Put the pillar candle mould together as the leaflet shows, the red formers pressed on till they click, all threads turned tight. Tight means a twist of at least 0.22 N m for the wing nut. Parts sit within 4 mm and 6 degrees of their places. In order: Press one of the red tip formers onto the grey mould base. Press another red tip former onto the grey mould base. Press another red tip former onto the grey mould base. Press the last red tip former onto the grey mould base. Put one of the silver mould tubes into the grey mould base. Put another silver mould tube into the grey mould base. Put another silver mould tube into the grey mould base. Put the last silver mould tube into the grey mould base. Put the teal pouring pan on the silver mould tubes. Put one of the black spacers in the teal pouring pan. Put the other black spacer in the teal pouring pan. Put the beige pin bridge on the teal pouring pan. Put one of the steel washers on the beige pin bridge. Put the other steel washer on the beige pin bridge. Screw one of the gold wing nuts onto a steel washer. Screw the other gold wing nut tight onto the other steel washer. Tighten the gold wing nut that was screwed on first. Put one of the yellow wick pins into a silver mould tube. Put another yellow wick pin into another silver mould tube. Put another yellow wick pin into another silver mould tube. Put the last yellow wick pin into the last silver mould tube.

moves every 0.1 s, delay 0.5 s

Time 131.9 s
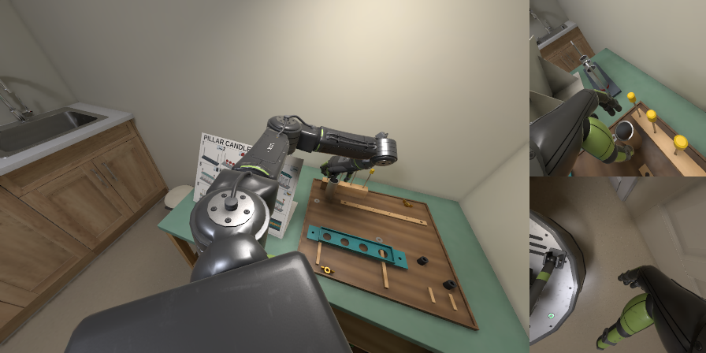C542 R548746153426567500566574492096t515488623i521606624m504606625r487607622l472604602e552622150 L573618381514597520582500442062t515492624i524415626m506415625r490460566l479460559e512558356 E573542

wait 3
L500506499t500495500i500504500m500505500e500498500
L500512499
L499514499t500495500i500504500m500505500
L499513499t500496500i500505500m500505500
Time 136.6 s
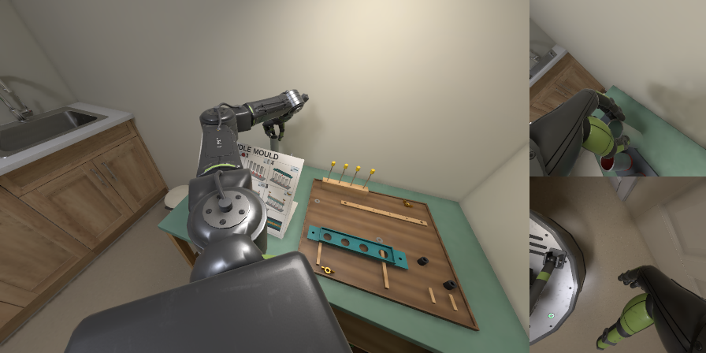C542 R549746153426567500566574492096t515488623i521606624m504606625r487607622l472604602e553622150 L510603434507599509570501429028t515476624i524437625m506429626r490457556l478458551e471553357 E573542

L479508468500502502500
L489512472t498485496i499501500m500514495
L494514482499501501500
L498509491
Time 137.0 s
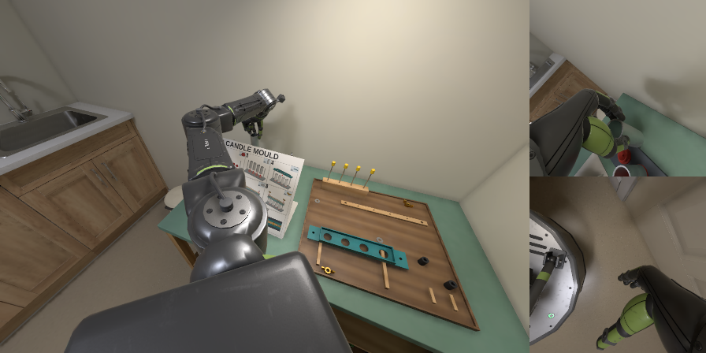C542 R549746153426567500567574492096t515488623i521606624m504606625r487607622l472604602e553622150 L487605440504600506564502424028t515476624i524437625m506429626r490457556l478458551e461553353 E573542

hold
L501499499
hold
hold
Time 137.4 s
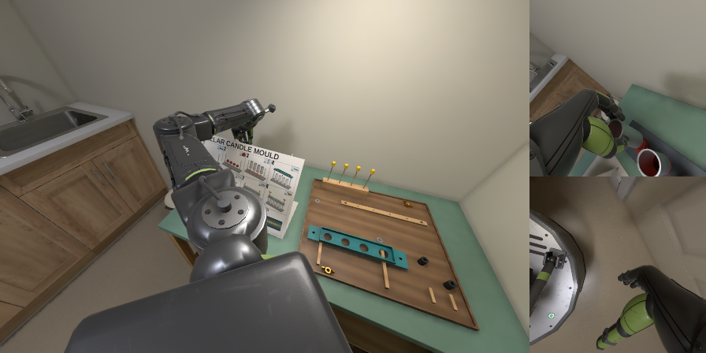C542 R549746153426567500567574492096t515488623i521606624m504606625r487607622l472604602e553622150 L478610429502600506562503422028t515476624i523437625m506429626r490457556l478458551e446555346 E573542

hold
hold
L502498499
hold
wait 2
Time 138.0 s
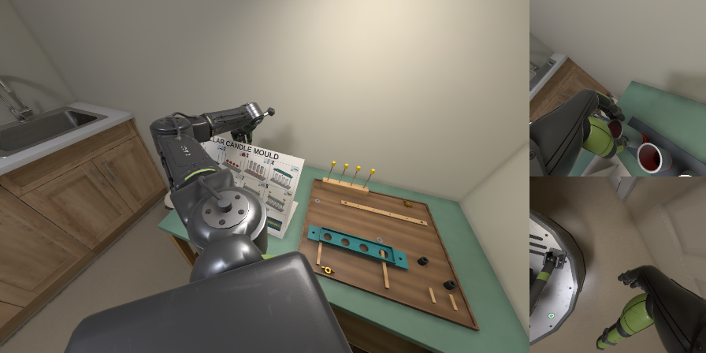C542 R549746153426567500567574492096t515488623i521606624m504606625r487607622l472604602e553622150 L478612428502600505562503421028t514476624i523437625m506429626r490457556l478458551e445555345 E573542

L501506500
L501514500
L501513500
L501509499
L501506499
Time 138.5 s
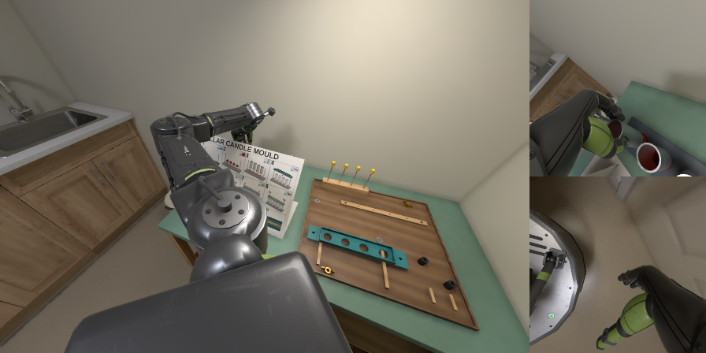C542 R549746153426567500567574492096t515488623i521606624m504606625r487607622l472604602e553622150 L478612428502600505562503421028t514476624i523437625m506429626r490457556l478458551e445555345 E573542

L501505499
L500505499
L500504499
L501502499
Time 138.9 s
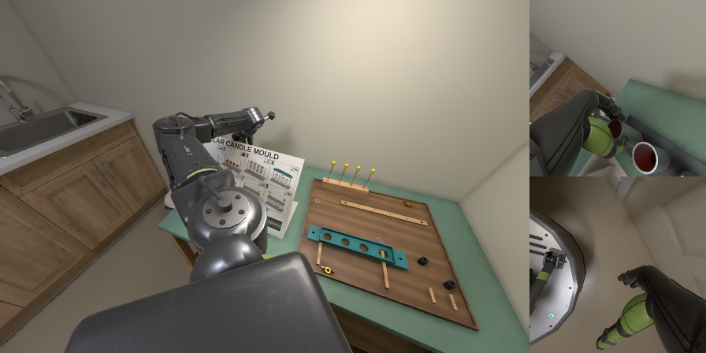C542 R549746153426567500567574492096t515488623i521606624m504606625r487607622l472604602e553622150 L478617428502600505562503421028t514476624i523437625m506429626r490457556l478458551e446555346 E573542

Lt501485497m500515494
hold
L500499499
hold
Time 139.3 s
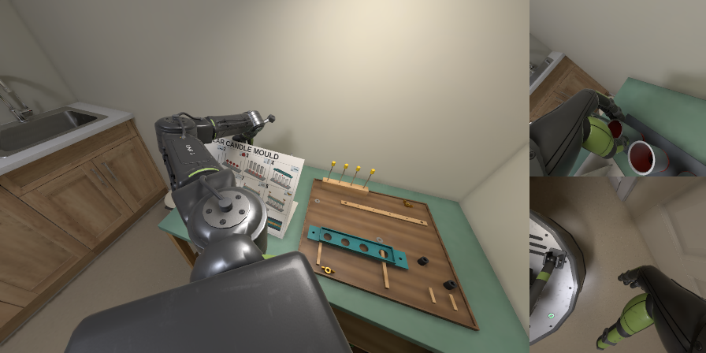C542 R549746153426567500567574492096t515488623i521606624m504606625r487607622l472604602e553622150 L478620428502600505562503421028t514476624i523437625m506429626r490457556l478458551e446555346 E573542

hold
Lt500492499i501500500m500507498
Lt499500500i500501500m500501500
Lt500502500i500498500m500498500
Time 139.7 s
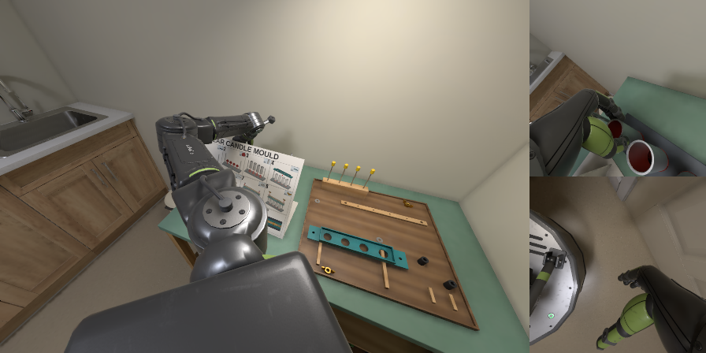C542 R549746153426567500567574492096t515488623i521606624m504606625r487607622l472604602e553622150 L478620428502600505562503421028t515477624i523437625m506430625r490457556l478458551e447555347 E573542

Lt500504500i499495500m500496500
Lt500509499i500485500m500490499r500501502l500501501
Lt501520499i500474500m500478499r500500504l500500503
Lt501517500i500477500m500483500r500501504l500501504
Li500486500
Lr500503504l501503504
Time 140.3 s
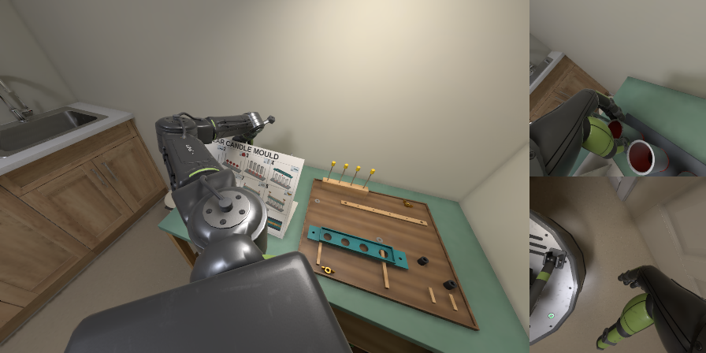C542 R549746153426567500567574492096t515488623i521606624m504606625r487607622l472604602e553622150 L478620428502600505562503421031t514479625i523437625m506429626r490457556l478458551e446555346 E573542

Lt500501500r500502504l501502503
Lr500501504l501501503
hold
L501497499r500500502
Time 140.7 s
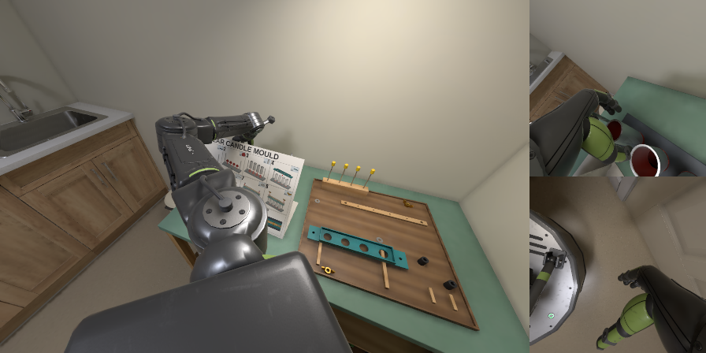C542 R549746153426567500567574492096t515488623i521606624m504606625r487607622l472604602e553622150 L478621428502600505562503421070t515496624i523412626m506409625r490458560l478459554e446555346 E573542

L501494499l500500501
L500488499
L500483499
L507479496500501501500
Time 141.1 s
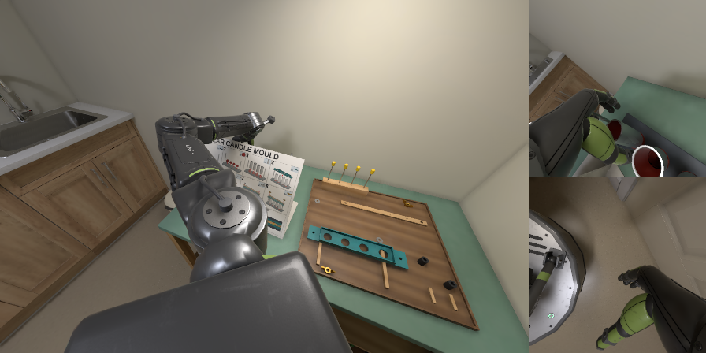C542 R549746153426567500567574492096t515488623i521606624m504606625r487607622l472604602e553622150 L478621428502600505562503421076t515499624i523408626m506408625r490460564l479461558e446555346 E573542

L520475490500503501500
L534473484499505500500e504502503
L544472479499507500500
L550473476500509501500
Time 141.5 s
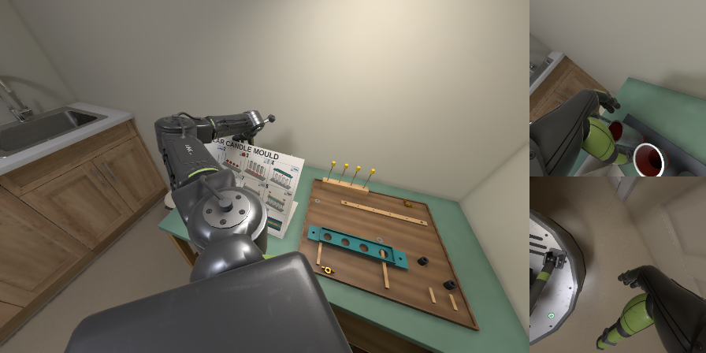C542 R549746153426567500567574492096t515488623i521606624m504606625r487607622l472604602e553622150 L478618428502600505562503421076t515499624i523408626m506408625r490460566l479461560e446554346 E573542

L552474474500510501500
L552476472499511500500
L552478469499512500500
L551482466499512500500
